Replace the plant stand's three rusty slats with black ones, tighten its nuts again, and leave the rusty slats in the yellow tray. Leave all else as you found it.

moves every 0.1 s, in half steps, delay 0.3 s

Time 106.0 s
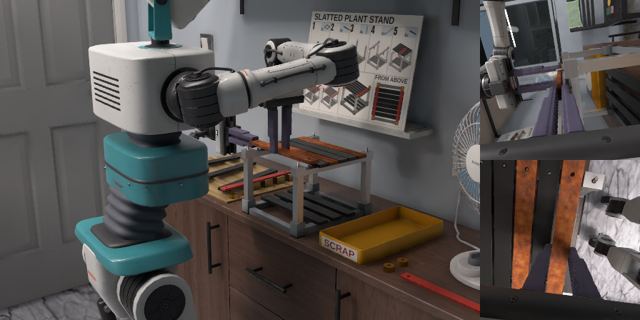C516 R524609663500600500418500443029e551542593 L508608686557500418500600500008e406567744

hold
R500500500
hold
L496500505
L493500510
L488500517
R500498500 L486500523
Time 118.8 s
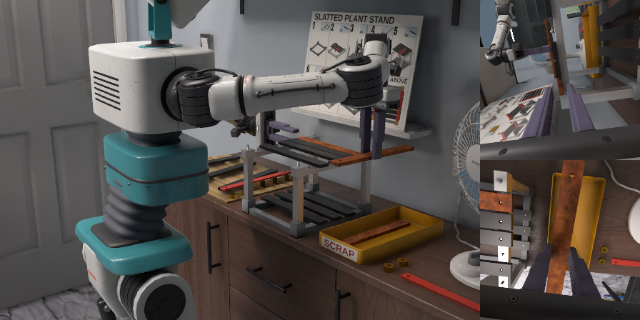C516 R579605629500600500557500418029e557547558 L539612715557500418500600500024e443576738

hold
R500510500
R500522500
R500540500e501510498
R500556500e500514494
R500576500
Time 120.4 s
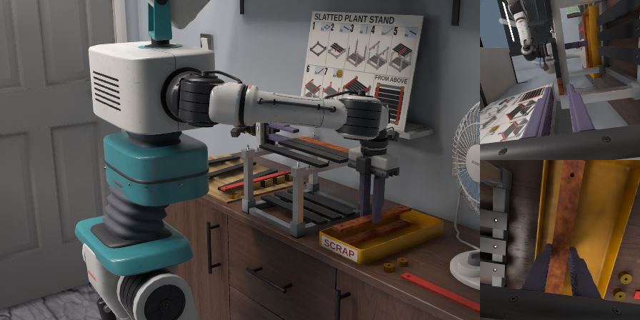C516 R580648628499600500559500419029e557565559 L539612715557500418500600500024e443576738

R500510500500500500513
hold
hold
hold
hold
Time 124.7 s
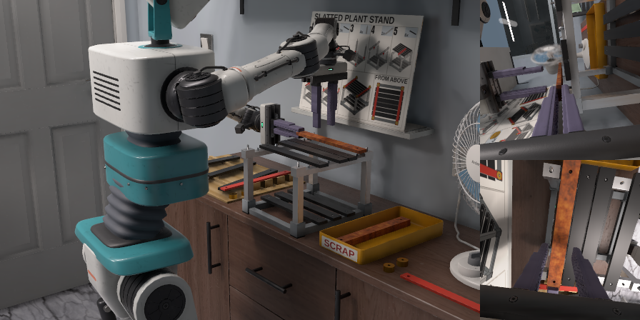C516 R557599690500600500418500443042e533541620 L543608710557500418500600500008e443574739

R505522491
R511536487
R511542487
R507538490
R503526497500500500460
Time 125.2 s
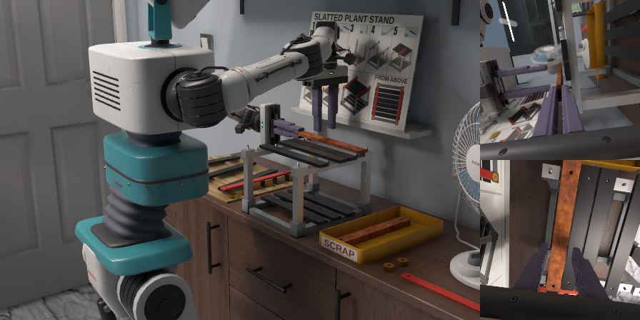C516 R558602689500600500418500443042e535542618 L543608710557500418500600500008e443574739

R500514500500500500460
R498504499500500500460
R501500498500500500466
L500500500500500500516
R500498500
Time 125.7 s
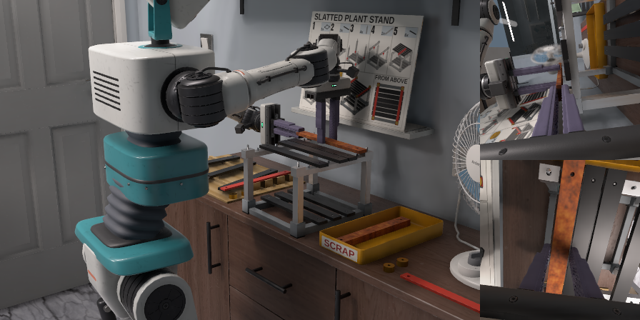C516 R559609687500600500418500443029e538546615 L543608710557500418500600500008e443574739

hold
hold
hold
R500500500
L499500502
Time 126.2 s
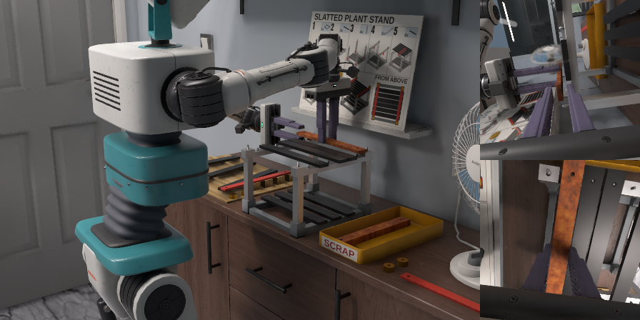C516 R559609687500600500418500443029e539546615 L543608710557500418500600500024e443574739

L496500505
L493500508
L488500517
R500498500 L484500522
R500488500 L488500519
R501478498500498500500 L491500514500500500520
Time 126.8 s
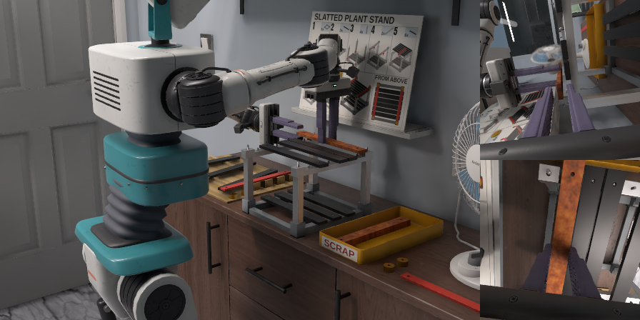C516 R559609687500600500418500443029e539546615 L542608712557500418500600500024e442574739

R505474483500486500500 L492500512503500503500
R512474464500474500500 L489502515510500507500
R520484443501456503500 L482502524523500514500
R526496426499442502500 L472506535533500521500e472436521
R527502416499438502500 L464518541541498530500
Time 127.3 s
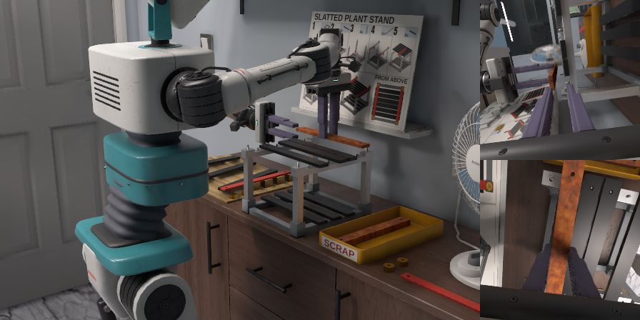C516 R560605685501600500422500437029e540544613 L539608717557503418498600502027e441574740

R527502416499436502500 L459528542543496535500
R527502416498436499500e529496421 L459538537545494537500
R527502416498436499500 L459546531546492540500
R527500416499436502500 L459550525546492540500e479452502
R529502417499436502500 L459554525544492539500e485470500
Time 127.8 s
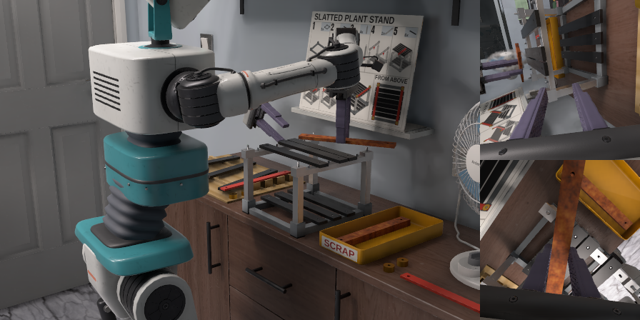C516 R567604664500600501468501405029e552544592 L530613727553544428473590535044e432558744

R528502419498436499500 L456556526544490539500e494476498
R527502421498438499500 L455554528546490540500e503480497
R525500428500444500500 L455550528546490540500e518482495
R519502439500452500500 L456548526544490539500e527488494
R513502458498466499500 L459542525540492534500e533496494
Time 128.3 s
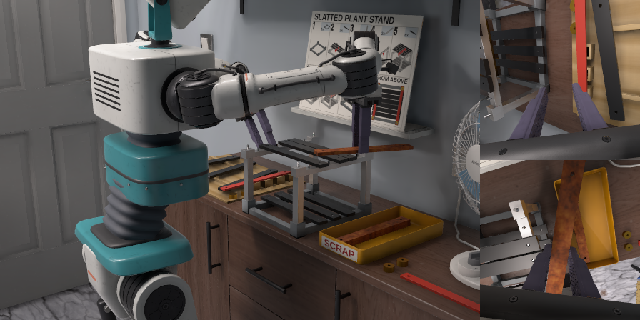C516 R574604643500600500523500403029e557545570 L519626733535583456443556560044e426546745

R510500476498480499500 L465534523533492529500e536500493
R506500489 L476524517523494520500e527500494
R501500496500498500500 L484514510515498513500e516504497
L492506504
hold
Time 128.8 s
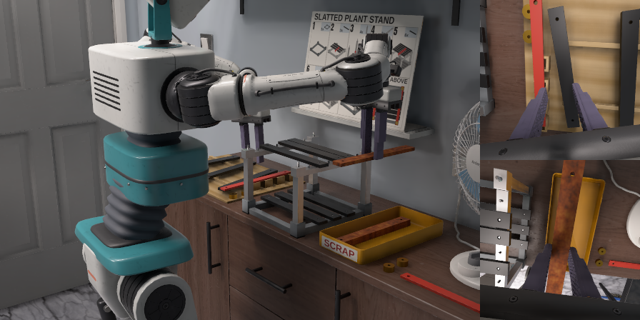C516 R579605628500600500559500419029e557546558 L507639740504600495426506567044e433544743

L500500500500498500500
hold
hold
R500508500 L503506503
R500518500 L506516506
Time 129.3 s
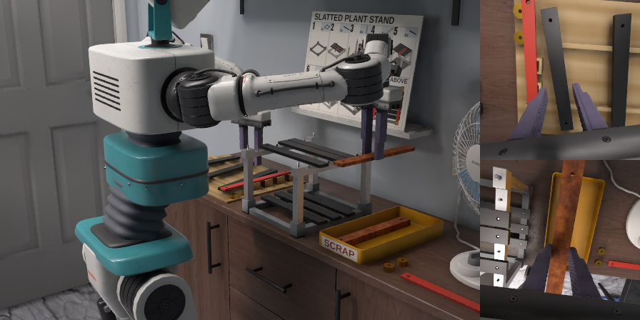C516 R579605628500600500559500419029e557546557 L506640741500600500425500566044e436544743

R500536500 L509530511
R499554502 L512540514
R500574500 L511538512
R502584501 L508530507
R500590500 L505524504
